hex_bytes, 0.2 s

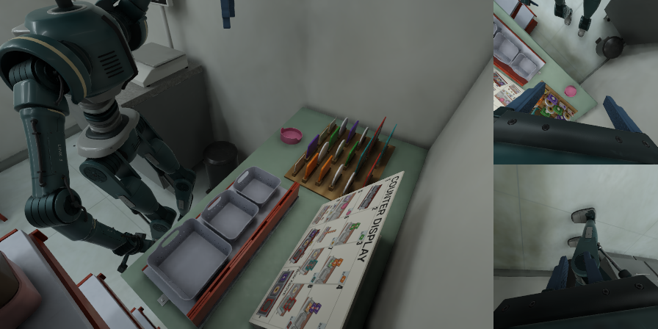R -446 943 465, -3 91 41, -99 -8 10, 30. L -61 210 848, 0 100 0, 7 0 100, 110. Base. Camera 1509, -2 71 70, 100 3 0

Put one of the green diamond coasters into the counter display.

800800800800800800BAF80080080080080080000098C7BB6DD
